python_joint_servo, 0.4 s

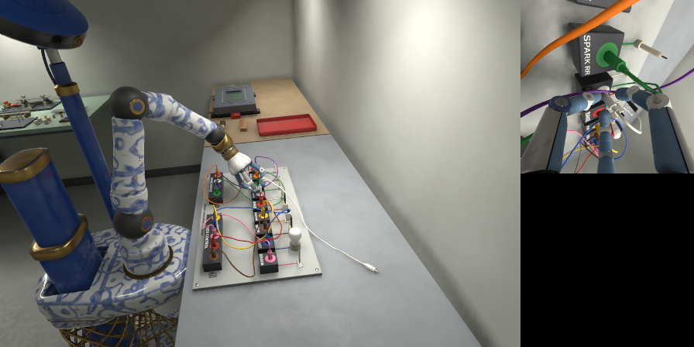R joints -60 11 -15 121 -47 48 104, 446 187 71, 53 -30 -79, 72 -34 61, 27, tips 0 -19 146, 22 9 144, -21 7 143. Torso joints 432. Base. Camera 413 -753 702, 4 85 -52, 99 -9 -7
arm.servo_j([-1.042, 0.189, -0.261, 2.108, -0.820, 0.845, 1.812])
arm.gripper.move(0.027)
arm.move_thumb(0.000, -0.019, 0.146)
arm.move_index(0.022, 0.009, 0.144)
arm.move_middle(-0.021, 0.007, 0.143)
torso.move(0.432)
base.move(0.000, 0.000, 0.000)

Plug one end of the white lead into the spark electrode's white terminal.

arm.servo_j([-1.042, 0.188, -0.261, 2.108, -0.821, 0.846, 1.812])
arm.gripper.move(0.023)
arm.move_thumb(0.000, -0.020, 0.146)
arm.move_index(0.018, 0.010, 0.146)
arm.move_middle(-0.018, 0.009, 0.146)
